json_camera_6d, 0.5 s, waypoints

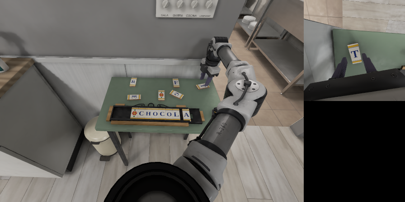R 307 -118 814, 0 64 77, 26 74 -62, 46. Camera 594, 0 -64 -77
{"arm": {"position": [0.307, -0.118, 0.814], "rotation": [0.965, -0.199, 0.172, 0.263, 0.742, -0.617], "gripper": 0.046}}

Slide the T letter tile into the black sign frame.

{"arm": {"position": [0.306, -0.098, 0.835], "rotation": [0.964, -0.204, 0.169, 0.265, 0.743, -0.615], "gripper": 0.046}}
